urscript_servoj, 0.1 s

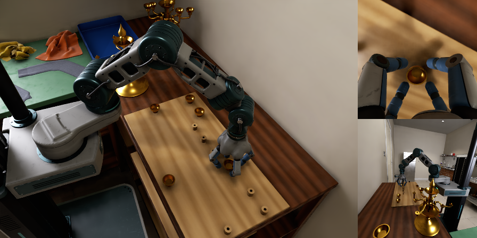R joints -18 52 45 90 0 44 69, 581 -194 44, 0 0 -100, -23 -97 0, 58, tips 0 -39 158, 39 0 157, 0 38 158, -39 0 157. Torso joints 593. Base. Camera 223 -656 853, 24 65 -72, 94 -35 -1
servoj([-0.3163, 0.9118, 0.7883, 1.5762, -0.0024, 0.7763, 1.2100])
rq_move(163)
set_thumb([0.000, -0.039, 0.158])
set_index([0.039, 0.000, 0.157])
set_middle([0.000, 0.038, 0.158])
set_ring([-0.039, 0.000, 0.157])
set_torso([0.593])
set_base([0.000, 0.000, 0.0000])

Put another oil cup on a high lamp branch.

rq_move(180)
set_thumb([0.000, -0.033, 0.158])
set_index([0.034, 0.000, 0.157])
set_middle([0.000, 0.033, 0.158])
set_ring([-0.034, 0.000, 0.157])
set_base([0.000, 0.000, 0.0002])
